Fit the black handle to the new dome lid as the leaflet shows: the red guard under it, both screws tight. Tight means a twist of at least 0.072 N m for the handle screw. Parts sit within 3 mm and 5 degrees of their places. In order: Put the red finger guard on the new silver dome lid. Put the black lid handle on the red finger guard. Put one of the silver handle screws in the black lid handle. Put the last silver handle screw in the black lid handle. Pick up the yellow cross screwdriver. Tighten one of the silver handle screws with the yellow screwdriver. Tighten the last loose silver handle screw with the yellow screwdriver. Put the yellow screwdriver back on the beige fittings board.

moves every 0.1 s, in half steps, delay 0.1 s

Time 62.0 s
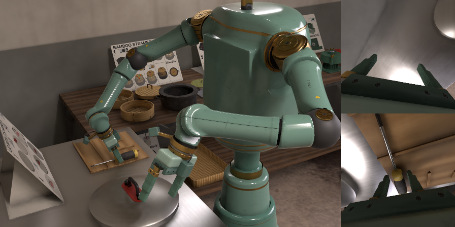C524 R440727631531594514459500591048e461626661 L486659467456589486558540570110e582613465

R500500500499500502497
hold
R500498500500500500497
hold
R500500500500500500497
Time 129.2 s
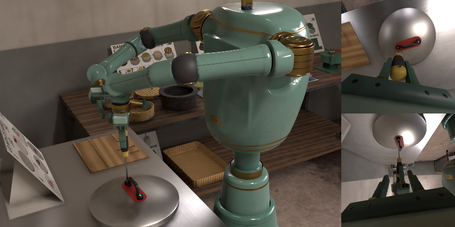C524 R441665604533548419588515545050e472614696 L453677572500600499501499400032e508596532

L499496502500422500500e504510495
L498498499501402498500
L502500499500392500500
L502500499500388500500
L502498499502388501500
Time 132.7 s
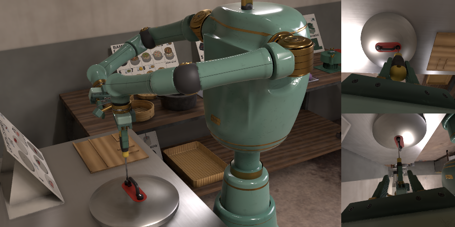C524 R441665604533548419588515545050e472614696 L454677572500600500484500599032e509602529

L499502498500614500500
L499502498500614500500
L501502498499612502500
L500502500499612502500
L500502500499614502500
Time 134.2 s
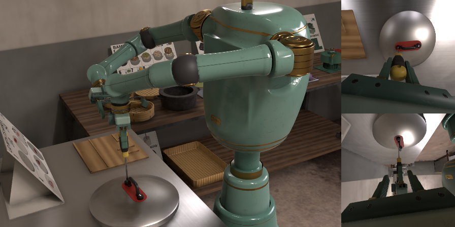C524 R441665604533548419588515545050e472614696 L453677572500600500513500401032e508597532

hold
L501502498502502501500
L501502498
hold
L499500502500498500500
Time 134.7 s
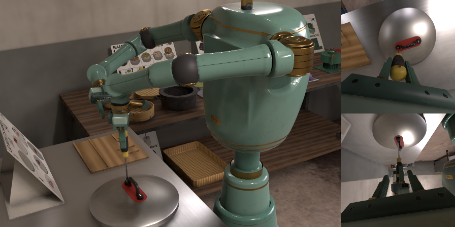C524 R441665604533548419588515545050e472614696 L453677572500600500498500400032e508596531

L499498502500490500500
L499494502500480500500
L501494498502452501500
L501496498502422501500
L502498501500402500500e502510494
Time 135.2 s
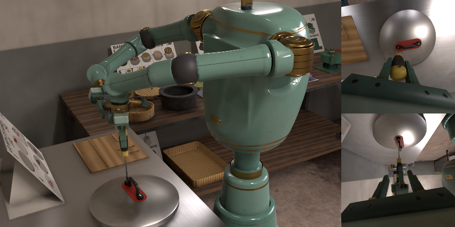C524 R440665604533548419588515545050e472614696 L453677572500600500517500402032e508596532

L502498501500394500500
L502500501500388500500
L503500497502386501500
L504498499502386501500
L502498501500386500500
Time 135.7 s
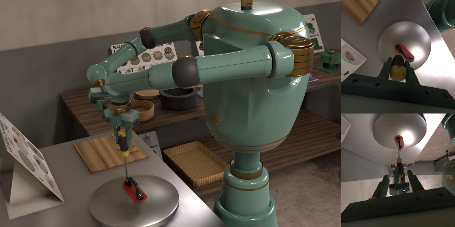C524 R440665604533548419588515545050e472614696 L453677572500600500593500462032e508598530

L500498500501386498500
L501498502500386500500
L500500500500386500500
L502500499502388501500
L504498499502388501500
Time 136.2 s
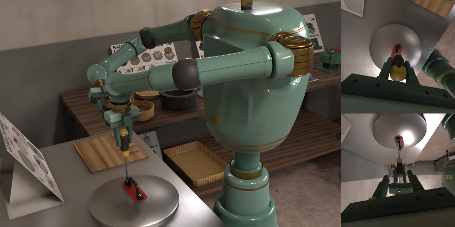C524 R440665604533548419588515545050e472614696 L453677572500600500577500564032e508600530

L502498501500388500500
L500498500501388498500
L499498502501388498500
L502500501500388500500
L500500500500386500500
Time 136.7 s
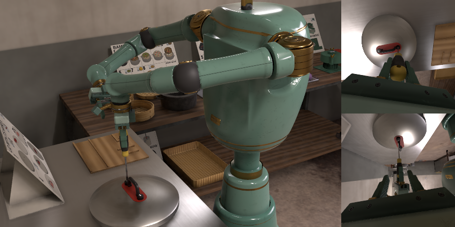C524 R440665604533548419588515545050e472614696 L454677572500600500479500598032e509601529

L501498502500386500500
L501498502500386500500e502518501
L499498502500388500500
L498500499501392498500
L502502501500418500500
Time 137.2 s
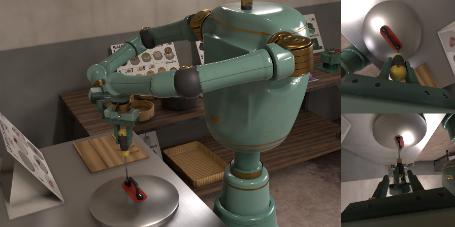C524 R440665604533548419588515545050e472614696 L453677572500600500404500527032e509605529

L502504501500450500500
L500502500500486500500
L501502498502516501500
L501502498502542501500
L500502500500564500500
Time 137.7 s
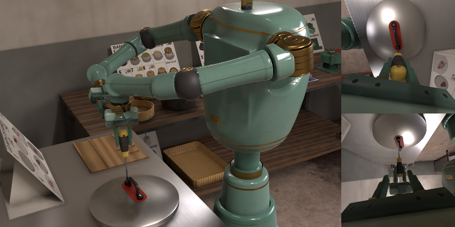C524 R441665604533548419588515545050e472614696 L453677572500600500400500492032e510606529

L502502501499586502500
L504502501499606502500
L504502499499612502500
L500502500500614500500
L499502502498614499500
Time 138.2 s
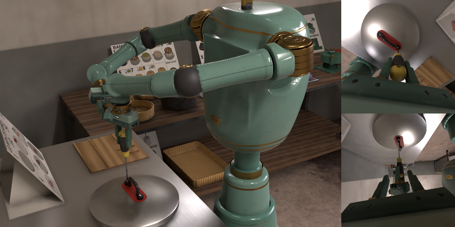C524 R441665604533548419588515545050e472614696 L454677572500600500428500569032e509604529

L501502502498614501500
L502502499499616502500
L501502496502612501500
L501502498500614500500
L499502498500614500500
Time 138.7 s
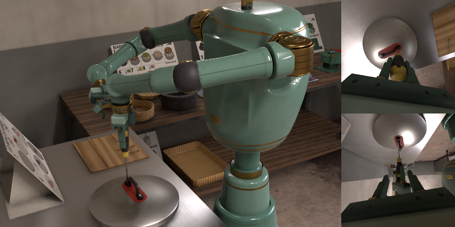C524 R441665604533548419588515545050e472614696 L454678572500600500527500596032e509601529

L499502498500614500500
L501502498499612502500
L499502502498614501500
L499502502498612501500
L500502500499612502500
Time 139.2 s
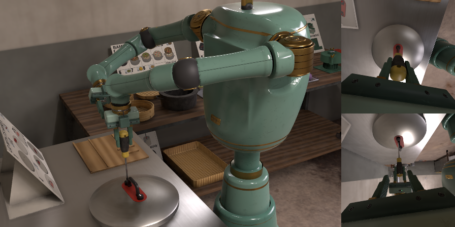C524 R441665604533548419588515545050e472614696 L453678571500600500598500521032e508599531

L498502499500612500500
L498502499500612500500
L500502500499614502500
L499502502499614502500
L502502501499610502500
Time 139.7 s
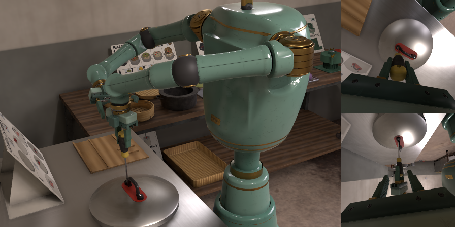C524 R441665604533548419588515545050e472614696 L453678572500600500565500424032e508597531

L502502501499588502500
L498502501500560500500
L499502502500532500500
hold
L501502498502502501500
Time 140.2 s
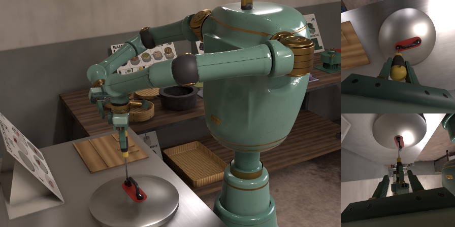C524 R441665604533548419588515545050e472614696 L453678572500600499500499400032e508597532

L499502498
hold
hold
L501498502499492502500
L500494500500478500500
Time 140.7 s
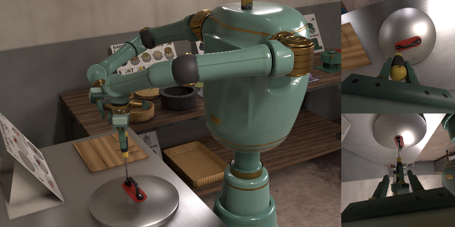C524 R441665604533548419588515545050e472614696 L453678572500600500498500400032e508597532

L499494502500450500500
L501496498502422501500
L502498499502404501500
L502498501500392500500e502510494
L502498501500388500500
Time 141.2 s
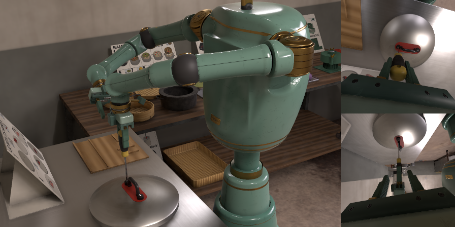C524 R440665604533548419588515545050e472614696 L453677572500600500552500414032e508596531

L503500497502388501500
L502500499502386501500
L500498500501388498500
L500498500501388498500
L501498502500386500500
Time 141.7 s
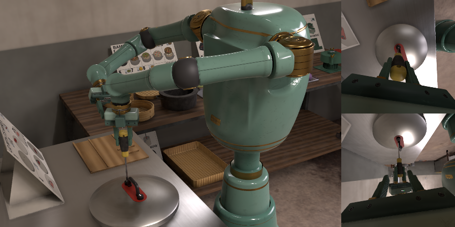C524 R441665604533548419588515545050e472614696 L453677571500600500600500505032e508599530

L502500501500386500500
L502500501500388500500
L502498501500386500500
L502498501500386500500
L502500501500386500500
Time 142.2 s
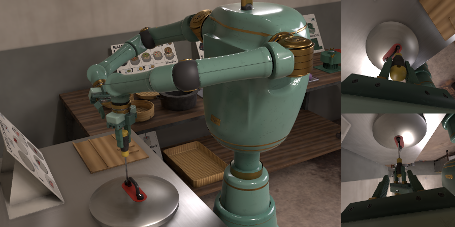C524 R440665604533548419588515545050e472614696 L453677572500600500543500590032e508600530

L501498502500388500500
L499498502500388500500
L500500500500386500500
L502500499502388501500
L502498499502386501500e502518494
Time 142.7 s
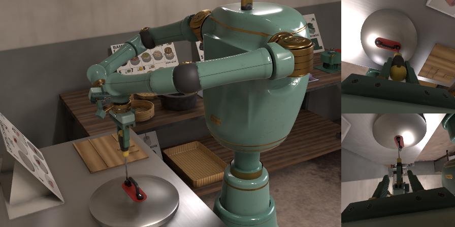C524 R440665604533548419588515545050e472614696 L453677572500600500440500580032e509602530

L500498500501386498500
L500500500501394498500
L500502500500416500500
L500502500500450500500
L502502501500486500500
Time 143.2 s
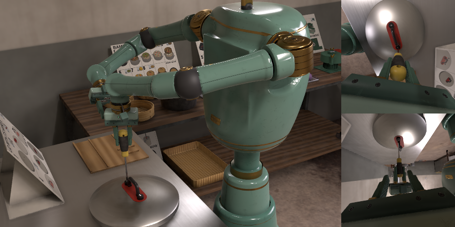C524 R440666604533548419588515545050e472614696 L453677572500600500400500495032e509606529

L504504501499516502500
L500504500500542500500
L500502500500564500500
L500502500500588500500
L504502501499606502500
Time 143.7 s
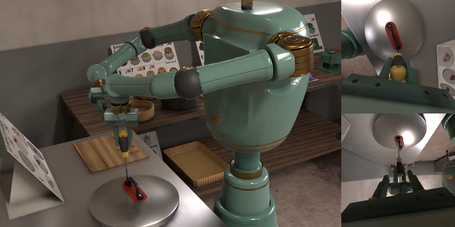C524 R441665604533548419588515545050e472614696 L453678572500600500401500515032e509605529

L504502501499612502500
L500502500500614500500
L501502498500614500500
L500502500500614500500
L501502498500612500500
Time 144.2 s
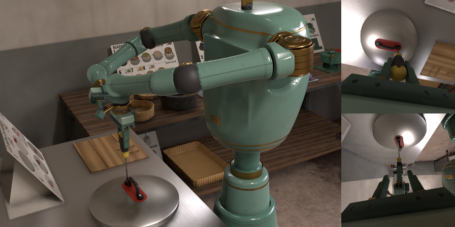C524 R441665604533548419588515545050e472614696 L454678572500600500464500593032e509602529

L502502499499614502500
L502502499499614502500
L499502498500612500500
L499502498500614500500
L501502502498614501500
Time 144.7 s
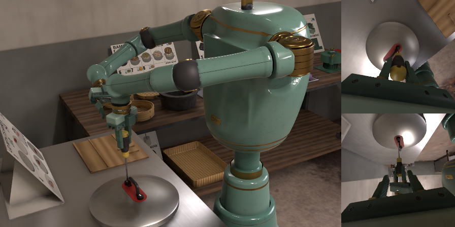C524 R441665604533548419588515545050e472614696 L454678571500600500565500576032e508600530

L501502502498614501500
L498502499500612500500
L498502499500614500500
L502502501499614502500
L502502501499614502500
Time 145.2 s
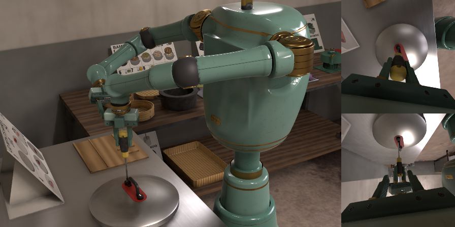C524 R441665604533548419588515545050e472614696 L453678572500600500598500478032e508598531

L498502499500614500500
L498502499500614500500
L498502501500608500500
L501502502499588502500
L501502502499562502500
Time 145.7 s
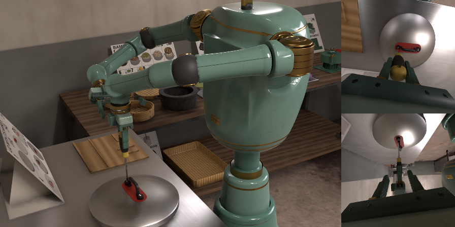C524 R441665604533548419588515545050e472614696 L453678572501600500528500404032e508597532

L499502498502534501500
L499502498
hold
hold
hold
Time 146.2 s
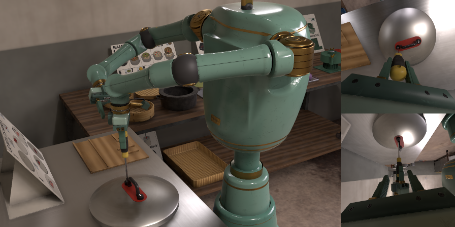C524 R441665604533548419588515545050e472614696 L453678572500600500499500400032e508597532

L499498502500492500500
L499494502500480500500
L500494500500452500500
L501496498502422501500
L502498499502402501500
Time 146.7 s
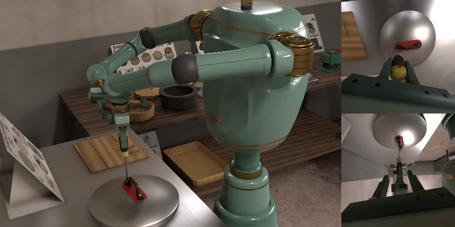C524 R440665604533548419588515545050e472614696 L453677572500600500525500403032e508596532

L502498501500392500500e502508494
L502498501500388500500
L502500499500386500500
L502500501500386500500
L502498501500388500500
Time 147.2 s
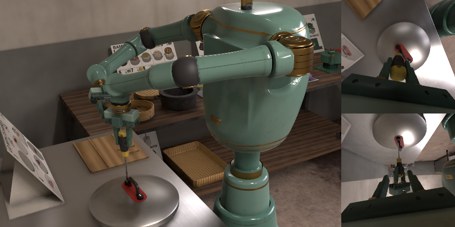C524 R440665604533548419588515545050e472614696 L453677571500600500596500474032e508598530

L504498499502388501500
L502498499502388501500
L501498502500388500500
L500500500501386498500
L502500501500388500500
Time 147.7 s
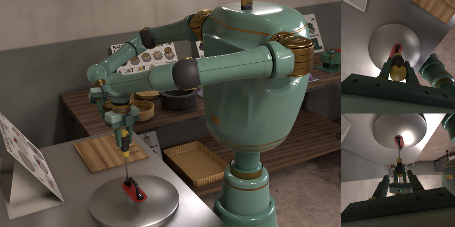C524 R440665604533548419588515545050e472614696 L454677572500600500569500572032e508599530

L502498501500386500500
L501498502500386500500
L501500502500386500500e503516497
L499498502500388500500
L501498496502388501500
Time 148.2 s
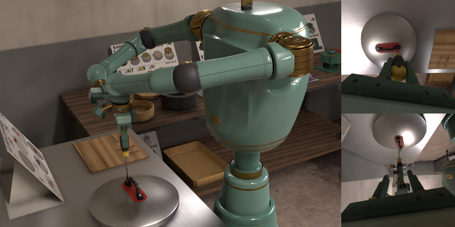C524 R441666604533548419588515545050e472614696 L454677572500600499469500595032e509602529

L502498499502386501500
L500500500501386498500
L499500502501386498500
L499500502500392500500
L500500500500418500500
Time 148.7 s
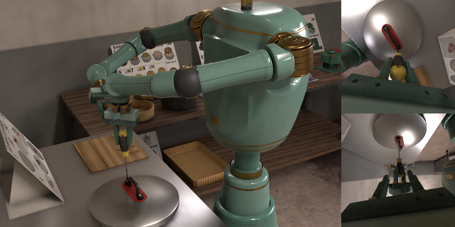C524 R440665604533548419588515545050e472614696 L453677572500600500402500518032e509605529

L502502501500450500500
L502504501500486500500
L499504502500516500500
L500504500500542500500
L501502498502564501500
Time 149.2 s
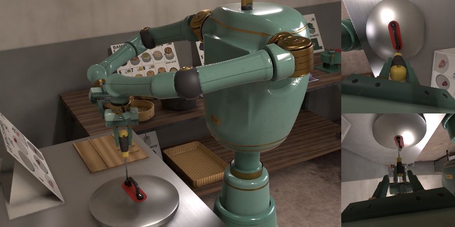C524 R441665604533548419588515545050e472614696 L453678572500600499400500496032e509606530

L501502498502588501500
L504502501499606502500
L502502501499612502500
L500502500500614500500
L500502500500614500500
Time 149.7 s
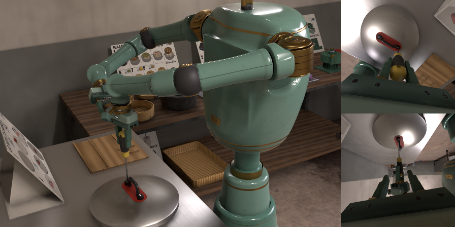C524 R441665604533548419588515545050e472614696 L453678572500600500435500576032e509603529

L504502499499616502500
L504502499499616502500
L501502498500614500500
L501502498500614500500
L499502498500614500500
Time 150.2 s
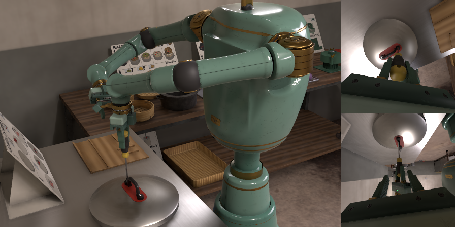C524 R441665604533548419588515545050e472614696 L454678572500600500537500593032e509601529

L499502502498616499500
L501502502498616501500
L502502501499616502500
L498502499500612500500
L499502498500612500500
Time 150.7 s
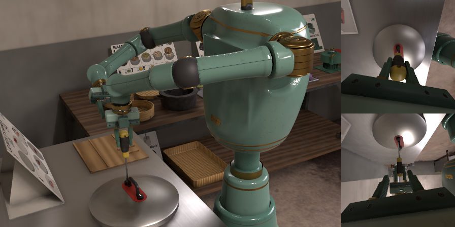C524 R441665604533548419588515545050e472614696 L454678572500600500599500510032e508599530

L498502499500614500500
L498502499500614500500
L500502500499614502500
L501502502499614502500
L502502501499610502500
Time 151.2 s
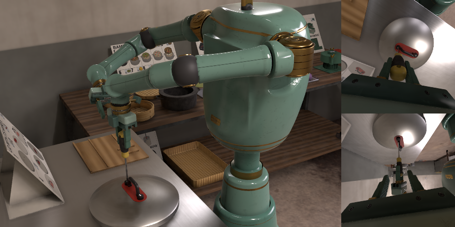C524 R441665604533548419588515545050e472614696 L453678572500600500556500417032e508597531

L498502501500590500500
L499502502500564500500
L499502502500534500500
hold
hold
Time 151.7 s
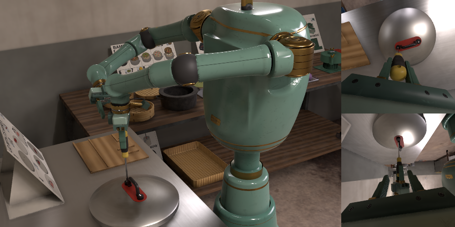C524 R441665604533548419588515545050e472614696 L453678572500600499499499400032e508597532

L500502500
hold
L501498498502492501500
L501494498502480501500
L499494502500452500500
L500496500500422500500
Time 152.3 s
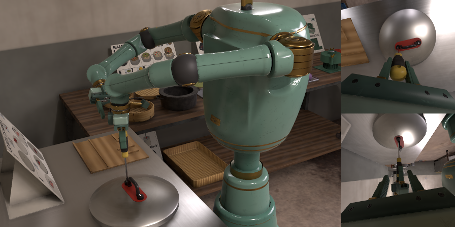C524 R440665604533548419588515545050e472614696 L453677572500600500511500401032e508597532

L500498500500402500500
L501498498500394500500
L502498499500388500500e502510492
L503498497502386501500
L503500497502386501500
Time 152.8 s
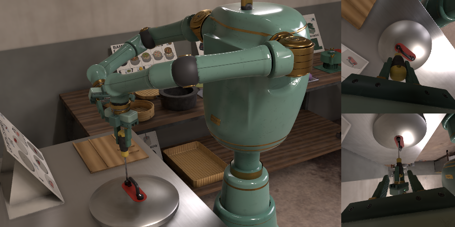C524 R440665604533548419588515545050e472614696 L453677572500600500588500453032e508598531

L504500501500388500500
L503498503500388500500
L501498502500386500500
L502498501500386500500
L502500501500388500500
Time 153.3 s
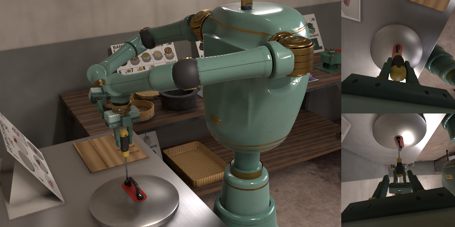C524 R440665604533548419588515545050e472614696 L454677572500600500583500556032e508599530

L501500502500388500500
L501498502500388500500
L502498501500386500500
L502498499502386501500
L501498498502386501500
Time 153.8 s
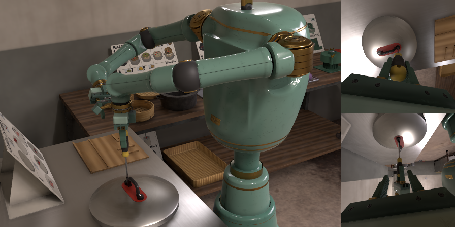C524 R440665604533548419588515545050e472614696 L454677572500600500490500599032e509601530

L498500499501388498500
L500500500501388498500
L501498502500386500500
L500498500500388500500
L500500500500392500500e502518501
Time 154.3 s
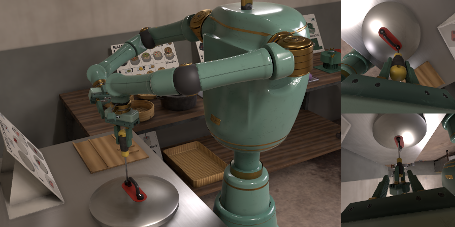C524 R440665604533548419588515545050e472614696 L453677572500600500408500538032e509603529

L502502501500416500500
L502502501500450500500
L502502501500486500500
L502504501500518500500
L500502500500542500500
